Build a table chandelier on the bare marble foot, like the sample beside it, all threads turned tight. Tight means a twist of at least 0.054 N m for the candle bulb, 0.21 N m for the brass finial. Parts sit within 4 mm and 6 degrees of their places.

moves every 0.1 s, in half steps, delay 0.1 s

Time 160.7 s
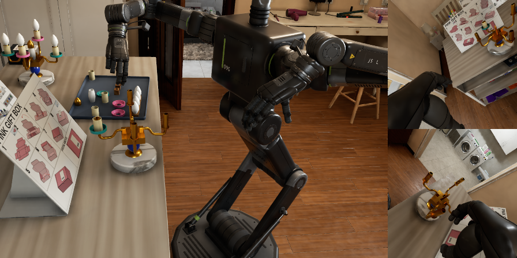C532 R440638557485599497527501404051t515514624i524579625m506580625r490540566l478539560e462598653 L555617453499600500597501523096t515512623i521394624m504394625r487393622l472396602e655585466

R434534592502506494500
R434536592502506494500
R434540592503506492500
R434542590502504494500
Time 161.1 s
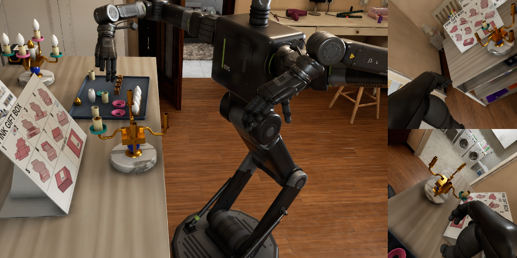C532 R428645576490599498524501403051t515514624i524579625m506580625r490540566l478539560e469602660 L555617453499600500597501523096t515512623i521394624m504394625r487393622l472396602e655585466

R437544589502504494500
R437546589502506494500
R437548589502506494500
R437552587502506494500
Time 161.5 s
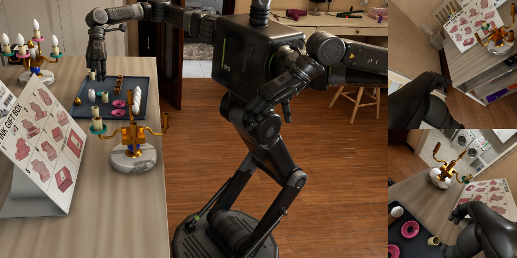C532 R416654594494600499520500402051t515514624i524579625m506580625r490540566l478539560e471603662 L555617453499600500597501523096t515512623i521394624m504394625r487393622l472396602e655585466

R438554585502504494500
R441556582502504494500e480504483
R445558577502504494500e474502477
R452556568503504497500
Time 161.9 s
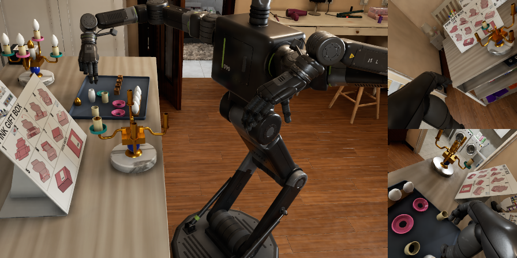C532 R404665611498600499517500402051t515514624i524579625m506580625r490540566l478539560e468605659 L555617453499600500597501523096t515512623i521394624m504394625r487393622l472396602e655585466

R465550549503504497500
R477538530
R488522511
R496506501
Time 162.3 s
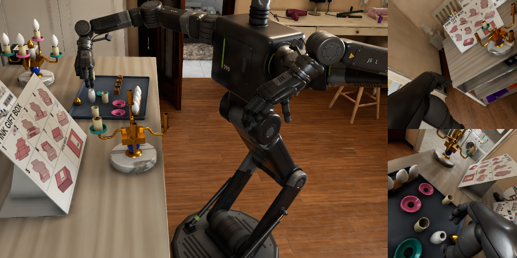C532 R399673618500600500516500401051t515514624i524579625m506580625r490540566l478539560e464607655 L555617453499600500597501523096t515512623i521394624m504394625r487393622l472396602e655585466

hold
hold
hold
hold
hold
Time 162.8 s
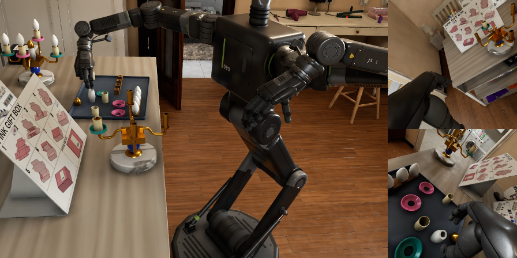C532 R399674618500600501516501401051t515514624i524579625m506580625r490540566l478539560e464607655 L555617453499600500597501523096t515512623i521394624m504394625r487393622l472396602e655585466

R499500496
hold
R501500496
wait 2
R499502497
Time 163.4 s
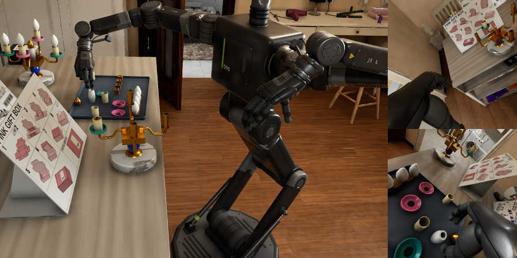C532 R399674618500600501516501401051t515514624i524579625m506580625r490540566l478539560e464607655 L555617453499600500597501523096t515512623i521394624m504394625r487393622l472396602e655585466

R500516500
R500532500498500499500
R500546500
R501552498
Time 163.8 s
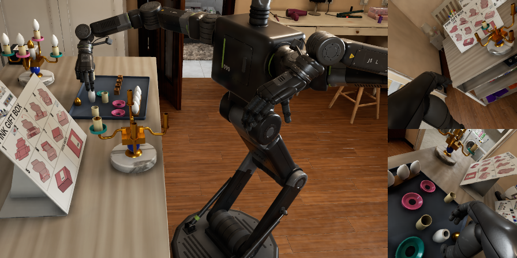C532 R399679618500600500516500401051t515514624i524579625m506580625r490540566l478539560e463608654 L555617453499600500597501523096t515512623i521394624m504394625r487393622l472396602e655585466

R501546498
R501532498
R499516497
hold
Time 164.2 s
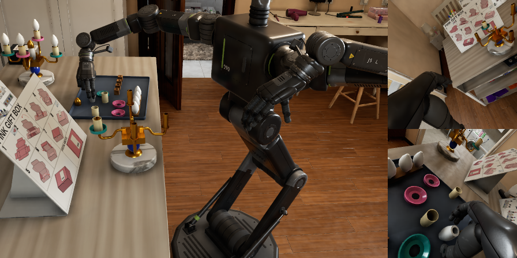C532 R400687618500600500516500401051t515514624i524579625m506580625r490540566l478539560e462611652 L555617453499600500597501523096t515512623i521394624m504394625r487393622l472396602e655585466

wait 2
Rt500506500i500495500m500495500
Rt500511500i500489500m500489500
Rt500512500i500488500m500489500
Rt500510500i500488500m500489500
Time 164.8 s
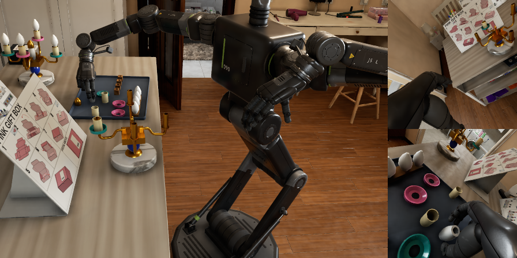C532 R400687618500600500516500401036t515521624i524572625m506572625r490540566l478539560e462611652 L555617453499600500597501523096t515512623i521394624m504394625r487393622l472396602e655585466

Rt500508500i500495500m500496500
Rt500499500i500496500m500496500
Rt500502499i500498499m500499499
Rt501509497i499495498m500496498r500500498l501500498
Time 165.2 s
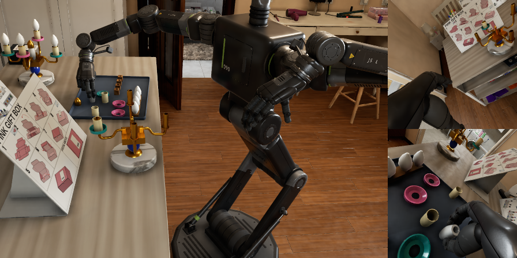C532 R400687618500600500516500401025t515525625i524565626m506566625r490540566l478539560e462611652 L555617453499600500597501523096t515512623i521394624m504394625r487393622l472396602e655585466

Rt501517496i499493498m500494498r500500497
Rt501517495i499492498l501500497
R499490497m500493498r500500497
R499474497i499490497m500492497r500500497l501500497
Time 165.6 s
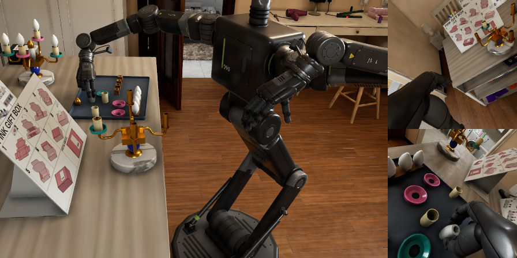C532 R400687618500600500516500401022t515528624i524565625m506566625r490540563l479539557e462611652 L555617453499600500597501523096t515512623i521394624m504394625r487393622l472396602e655585466

R503450491t502515496r500500497
R511430479r500500497l500500498
R522418461i498491498r500500497l500500498
R532416443
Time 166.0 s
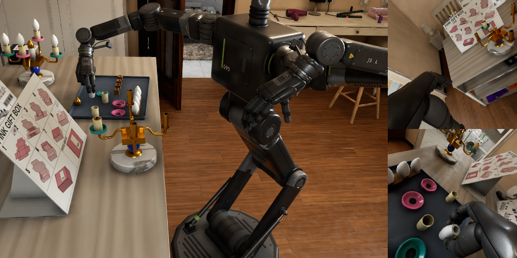C532 R401676616500600500516500401022t515528624i524564625m506565625r490540560l479539554e465607656 L555617453500600500597501523096t515512623i521394624m504394625r487393622l472396602e655585466

R539418429500498500500r500501498l500501498
R544422420
R545430416e507484511
R546436412501498498500r499501499l500501499e501486503
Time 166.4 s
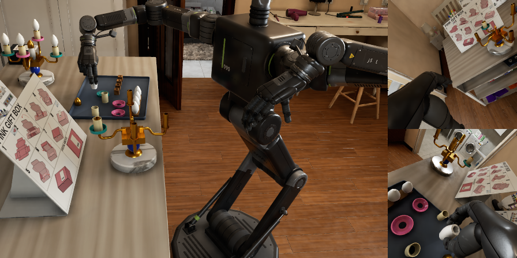C532 R409661602499600500516500401022t515528624i524564626m506565625r490541557l479540552e469604660 L555617453500600500597501523096t515512623i521394624m504394625r487393622l472396602e655585466

R549442411e495488496
R550446407e491490491
R550448407498498499500r500501499l500501499e487488483
R551452405e480486477
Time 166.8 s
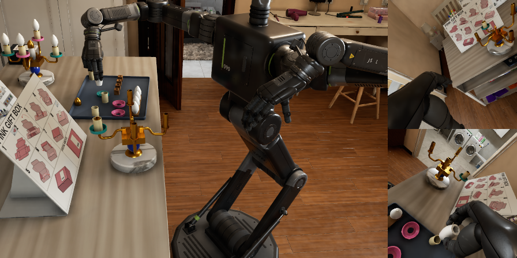C532 R419649584500600501517501402022t515528624i524564626m506565625r490541557l478541551e467601658 L555617453500600500597501523096t515512623i521394624m504394625r487393622l472396602e655585466

R551456405500498500500e477486473
R553458406e475480468
R553460404500498500500e469480460
R554462402e465482453
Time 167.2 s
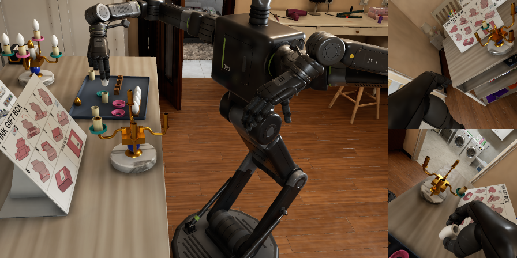C532 R429641566500600501519501402022t515528624i524564626m506565625r490542556l478542551e462598652 L555617453499600500597501523096t515512623i521394624m504394625r487393622l472396602e655585466

R554466402498498499500e465476446
R554468402e465472440
R554470402500498500500
R556474401
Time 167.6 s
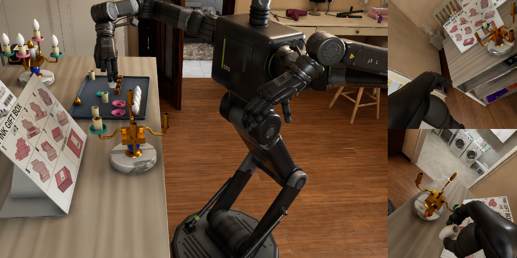C532 R440634547500600501520501402022t515528624i524564626m506565625r490542556l478542551e455593641 L555617453499600500597501523096t515512623i521394624m504394625r487393622l472396602e654585466

R555478398500496500500t503516496r500501500
R555484398
R554494402e476472414
R551508410498498499500e482476416
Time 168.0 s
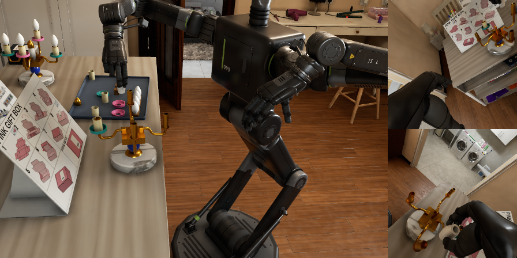C532 R452630527500600501522501402022t516528624i524564626m506565625r490543556l478542550e449588624 L555617453499600500597501523096t515512623i521394624m504394625r487393622l472396602e654585466

R541520427
R526530454
R511528479
hold
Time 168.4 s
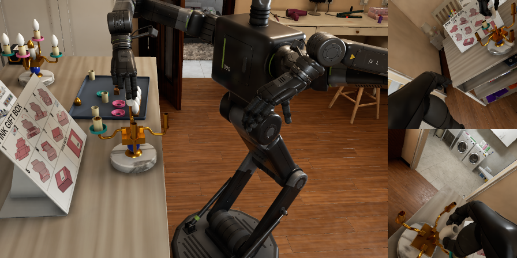C532 R459635513500600501523501403022t516528624i524564626m506565625r490543556l478542550e447587613 L555617452499600500597501523096t515512623i521394624m504394625r487393622l472396602e655585466

hold
hold
hold
hold
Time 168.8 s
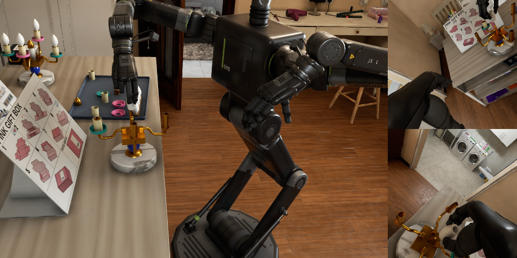C532 R460636513500600500523500403022t516528624i524564626m506565625r490543556l478542550e447587613 L555617452499600500597501523096t515512623i521394624m504394625r487393622l472396602e655585466

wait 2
R497500503
hold
R499500504
hold
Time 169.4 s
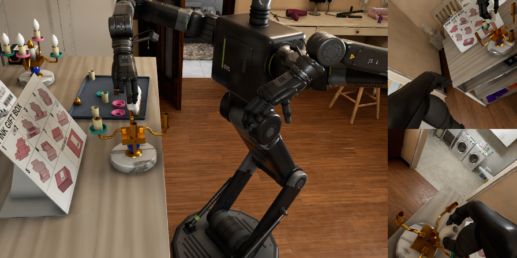C532 R459636513500600500523500403022t516528624i524564626m506565625r490543556l478542550e447587614 L555617452499600500597501523096t515512623i521394624m504394625r487393622l472396602e655585466

hold
R499516504497500497500
R498534506494500494500
R497544508
R499542504
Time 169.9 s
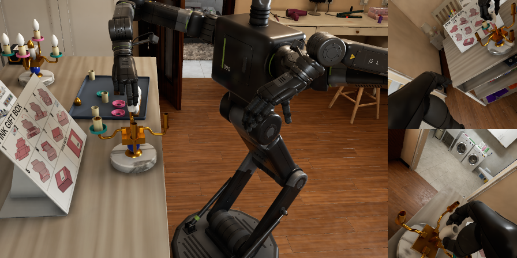C532 R460640514502600498523498403022t516528624i524564626m506565625r490543556l478542550e446591616 L555617452499600500597501523096t515512623i521394624m504394625r487393622l472396602e655585466

R497544501501500498500
R498548499e497514495
R497556501t501516496i498490497
R499558502
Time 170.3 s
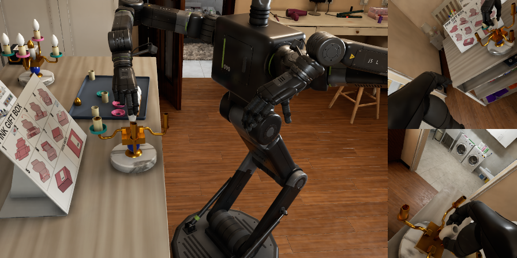C532 R460650514503600498523497403022t516528624i524564626m506565625r490543556l478542550e446595615 L555617452499600500597501523096t515512623i521394624m504394625r487393622l472396602e655585466

R499552502
R499536502
R497518501
hold
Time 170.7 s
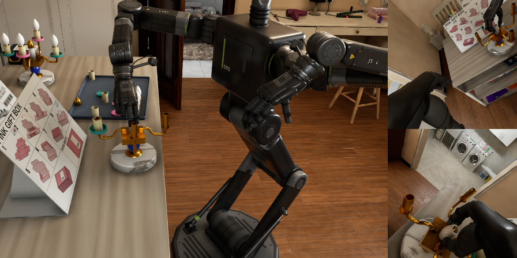C532 R460659514503600498523497403022t516527624i523564626m506565625r490543556l478542550e445599615 L555617452499600500597501523096t515512623i521394624m504394625r487393622l472396602e655585466

hold
hold
hold
Rt500508498i500495499m500497499
Rt499500500i500499500m500499500
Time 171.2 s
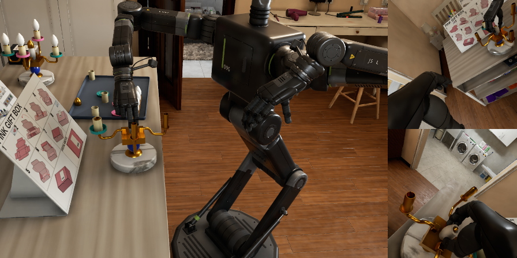C532 R460659514503600498523497403022t516527624i524564626m506565625r490543556l478542550e445599615 L555617452499600500597501523096t515512623i521394624m504394625r487393622l472396602e655585466

Rt500499500i500501500m500501500
Rt500499500i499502500m500502500
Rt501498500i499502500m500502500
Rt500498500i500503500m500503500
Rt500492500i500509500m500508500r500498503l500499503
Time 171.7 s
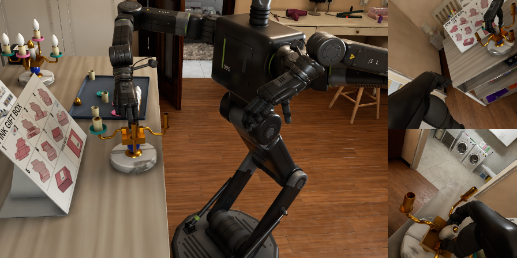C532 R460659514503600498523497403028t516525625i523567626m506567625r490543556l478542550e445599615 L555617452499600500597501523096t515512623i521394624m504394625r487393622l472396602e655585466

Rt499491500i500511500m500510500r500497504
Rm500508500r500500505l501498506
Rr500499503l501499503
Rm500502500
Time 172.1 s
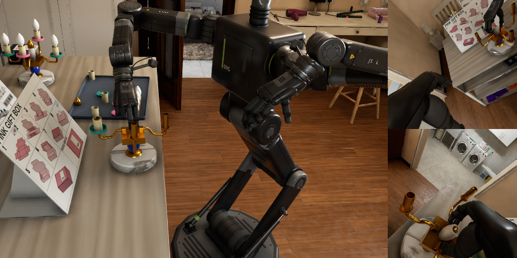C532 R460659514503600498523497403046t515516625i523578626m506577625r490541561l478540555e445599615 L555617452499600500597501523096t515512623i521394624m504394625r487393622l472396602e655585466

Rr500500502l500500502
Rr500500502
Rr500500502
Rr500500502l500500502
Rr500500502
R500494500r500500502
R500482500
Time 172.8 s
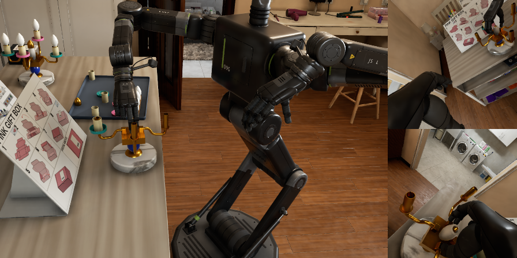C532 R460659514503600498523497403048t515515625i523578626m506578625r490541565l478540559e445599615 L555617452499600500597501523096t515512623i521394624m504394625r487393622l472396602e655585466

R497466501
R495450503
R483434513e506474515
R463424528500502500500e509468528
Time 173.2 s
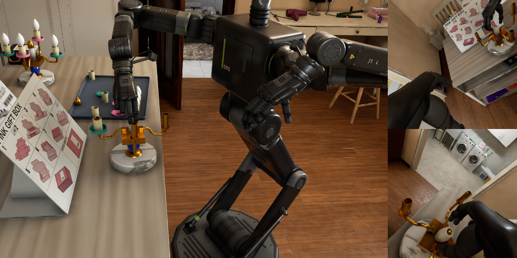C532 R459650515503600498523497403048t515515625i523578626m506578625r490541566l478540559e446595616 L555617452499600500597501523096t515512623i521394624m504394625r487393622l472396602e655585466

R444422542
R430430552500502500500
R421442560502502501500
R415450564
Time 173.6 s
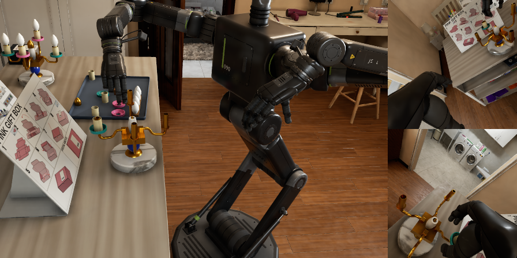C532 R446636525503600498521497402048t515515625i523578626m506578625r490541566l478540559e448592625 L555617453499600500597501523096t515512623i521394624m504394625r487393622l472396602e655585466

R413458566501502503500
R413464566e513494532
R412472568502502501500
R408478568502504501500
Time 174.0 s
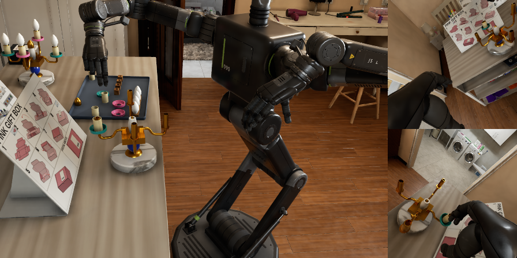C532 R429628538501600498520498402048t515515625i523578626m506578625r490541566l478540559e451592631 L555617453499600500597501523096t515512623i521394624m504394625r487393622l472396602e655585466

R407488570
R408498568501502503500
R408510568501502503500e498506499
R411522565e497504495
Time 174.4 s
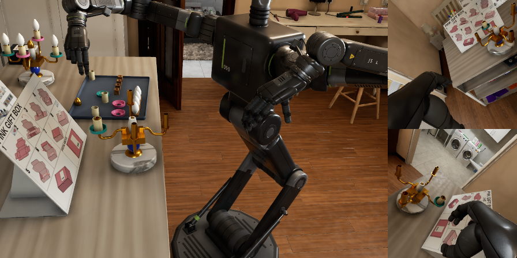C532 R410628552501600499518499402048t515515625i523578626m506578625r490541566l478540559e451594633 L555617453499600500597501523096t515512623i521394624m504394625r487393622l472396602e655585466

R416540563502502501500
R422558558502504501500
R436576546
R453592535501502503500
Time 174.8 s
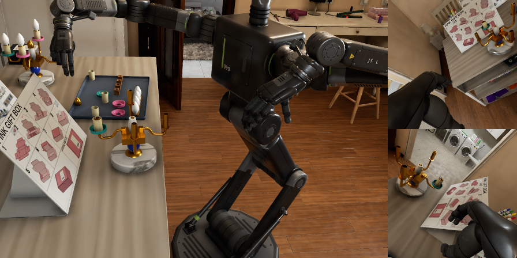C532 R395638563501600499516499401048t515515625i523578626m506578625r490541566l478540559e450598631 L555617453499600500597501523096t515512623i521394624m504394625r487393622l472396602e655585466

R469604523
R483610513e496538494
R492610504e498536493
R498606499
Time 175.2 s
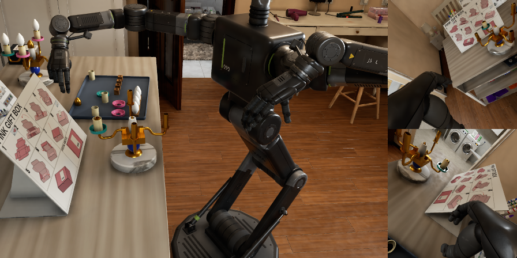C532 R391660567500600499516499401048t515515625i523578626m506578625r490541566l478540559e449605629 L555617453500600500597501523096t515512623i521394624m504394625r487393622l472396602e655585466

R501590498
R501568498
R500542500
R500518500
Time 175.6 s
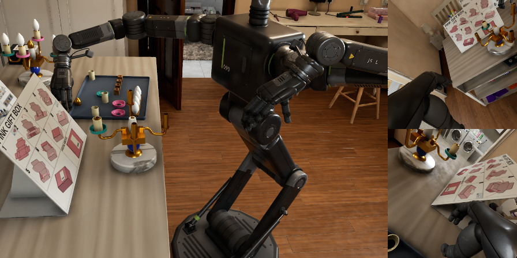C532 R391675567500600499516499401048t515515625i523578626m506578625r490541566l478540559e449612627 L555617453500600500597501523096t515512623i521394624m504394625r487393622l472396602e655585466

hold
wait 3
R501500498
R501498498
hold
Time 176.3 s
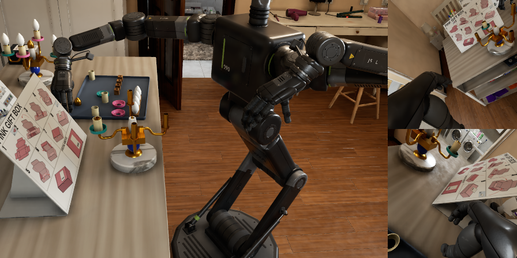C532 R391675567500600499516499401048t515515625i523578626m506578625r490541566l478540559e449612627 L555617453500600500597501523096t515512623i521394624m504394625r487393622l472396602e655585466

hold
B498497500
B494487500
B487473499
B481460499
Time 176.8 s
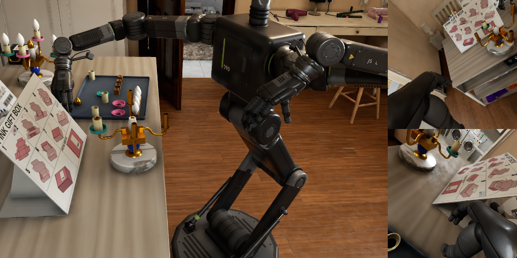C532 R391675569500600500516500401048t515515625i523578626m506578625r490541566l478540559e448612633 L555618454499600501597501523096t515512623i521394624m504394625r487393622l472396602e654585471

B476451499
B474447499
R501500503500500500500 B475449499
B479456499
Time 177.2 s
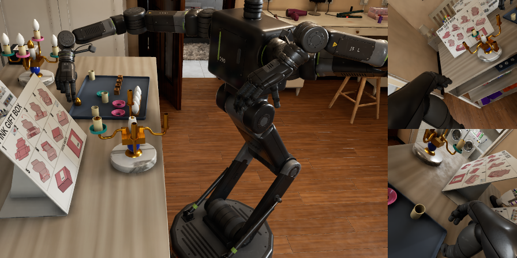C532 R388675595500600499515499401048t515515625i523578626m506578625r490541566l478540559e446612657 L551617481500600499597500522096t515512623i521394624m504394625r487393622l472396602e651585495

B484465499
B490479499
hold
hold
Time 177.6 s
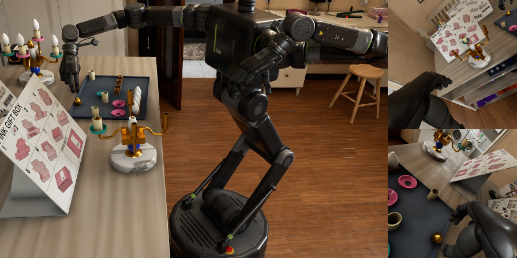C532 R386675609500600499515499401048t515515625i523578626m506578625r490541566l478540559e444612668 L549616495500600499598501522096t515512623i521394624m504394625r487393622l472396602e649585506

hold
hold
hold
hold
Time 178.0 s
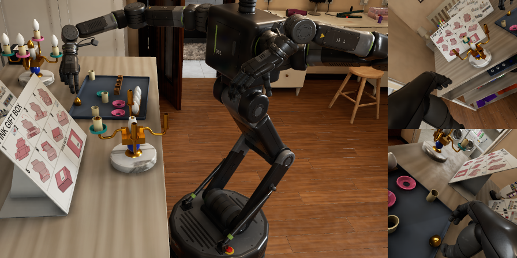C532 R386675607500600500515500401048t515515625i523578626m506578625r490541566l478540559e444612668 L550617492499600500598501522096t515512623i521394624m504394625r487393622l472396602e649585505

hold
hold
hold
R501514498
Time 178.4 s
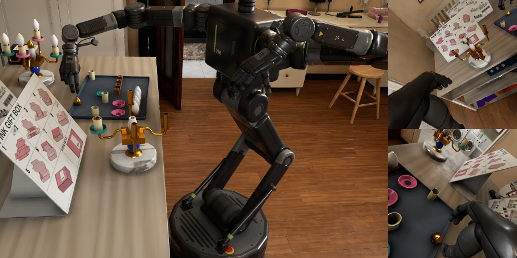C532 R386675608500600500515500401048t515515625i523578626m506578625r490541566l478540559e444612668 L550617493500600500598501522096t515512623i521394624m504394625r487393622l472396602e649585506

R500532500
R499550502
R497556501
R499556502
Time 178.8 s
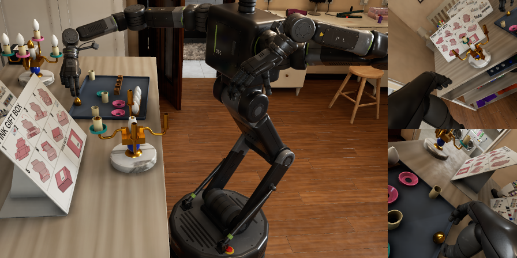C532 R386682608500600500515500401048t515515625i523578626m506578625r490541566l478540559e444616666 L550617493499600500598501522096t515512623i521394624m504394625r487393622l472396602e649585506

R500550500
R500538500502500501500
R500526500
R500512500
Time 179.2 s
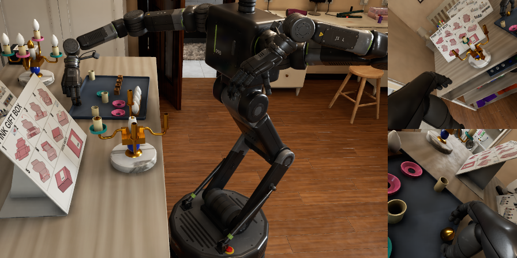C532 R386691608500600500515500401048t515515625i523578626m506578625r490541566l478540559e444621664 L550617493499600500598501522096t515512623i521394624m504394625r487393622l472396602e649585506

hold
hold
hold
Rt500506500i501493499m500495500
Rt500512500i501488499m500489500
